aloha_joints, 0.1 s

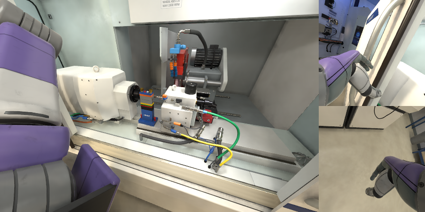R joints -26 11 12 85 -5 -51 33, 59 -372 639, -48 4 -88, 68 -62 -40, 13, tips 14 27 125, 15 67 125, 6 44 74, -10 40 66. L joints 149 48 86 91 -30 -55 -63, 76 844 1264, 70 52 -49, 45 -85 -27, 65, tips 15 -7 125, 21 -87 125, 4 -87 125, -12 -88 122. Torso joints 540. Base. Head 37 31. Camera 74 54 1457, 68 52 -52, 60 -80 0
[2.609, 0.836, 1.496, 1.594, -0.532, -0.954, -1.107, 0.67, 0.015, -0.007, 0.125, 0.021, -0.087, 0.125, 0.004, -0.087, 0.125, -0.012, -0.088, 0.122, -0.453, 0.191, 0.212, 1.492, -0.094, -0.896, 0.578, 0.14, 0.014, 0.027, 0.125, 0.015, 0.067, 0.125, 0.006, 0.044, 0.074, -0.010, 0.040, 0.066, 0.540, 0.000, 0.000, 0.000, 0.649, 0.549]

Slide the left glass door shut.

[2.616, 0.889, 1.525, 1.543, -0.388, -0.900, -1.084, 0.67, 0.015, -0.007, 0.125, 0.021, -0.087, 0.125, 0.004, -0.088, 0.125, -0.012, -0.087, 0.122, -0.453, 0.190, 0.212, 1.485, -0.095, -0.895, 0.578, 0.14, 0.015, 0.028, 0.124, 0.015, 0.067, 0.125, 0.006, 0.043, 0.074, -0.010, 0.040, 0.066, 0.541, 0.000, 0.000, 0.000, 0.649, 0.549]
